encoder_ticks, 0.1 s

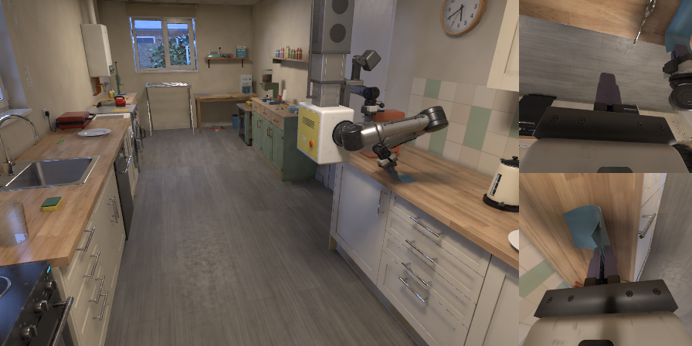R joints 107 17 -129 134 -131 73 37, 405 -76 68, 53 -3 -85, -85 -2 -53, 3. L joints 130 46 -111 125 -63 82 -108, 389 184 291, 0 0 -100, 0 -100 0, 0. Torso joints 535. Base. Camera -781 -1555 723, 25 90 -36, 96 -27 0
3261,2246,581,3568,552,2879,2470,3,3522,2575,783,3473,1330,2986,822,0,535,0,0,2048

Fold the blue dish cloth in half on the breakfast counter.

3301,2279,608,3473,803,2746,2253,5,3522,2574,783,3473,1330,2986,822,0,535,0,0,2048
